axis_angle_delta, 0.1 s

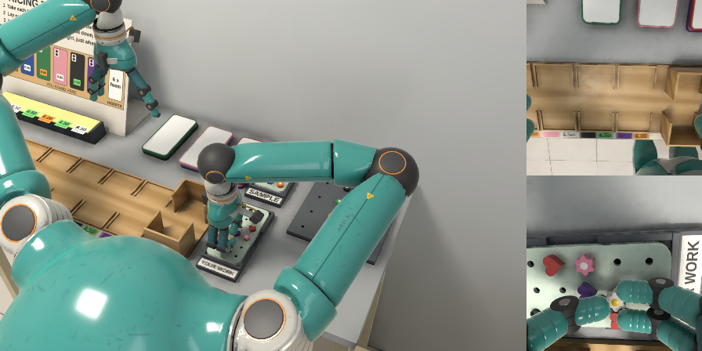R 349 -19 37, 11 0 -99, -99 -2 -11, 4, tips 0 -12 129, 12 10 131, -12 9 131. L 427 266 245, 0 0 -100, 0 -100 0, 126, tips 0 75 145, 12 -74 147, -12 -74 147. Base. Camera -287 -416 928, 65 33 -69, 45 -89 0

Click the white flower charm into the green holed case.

right position: 0.0 0.0 -0.6; gripper: 0.0; thumb: 0.0 0.4 -0.2; index: 0.0 -0.3 -0.1; middle: 0.0 -0.2 -0.1
left position: 0.0 0.0 0.0
base: 0.0 0.0 0.0
